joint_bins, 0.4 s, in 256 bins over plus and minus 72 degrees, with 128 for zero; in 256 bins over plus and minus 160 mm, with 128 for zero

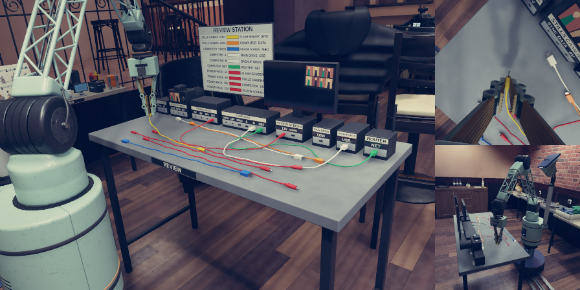R joints -33 36 104 0 41 -7, 654 407 75, -1 -2 -100, 64 -76 0, 10. Torso joints 17. Base. Camera -251 -874 466, 67 65 -36, 67 -74 -8

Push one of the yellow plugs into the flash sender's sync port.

124 139 104 129 141 181 0 128 128 128 128
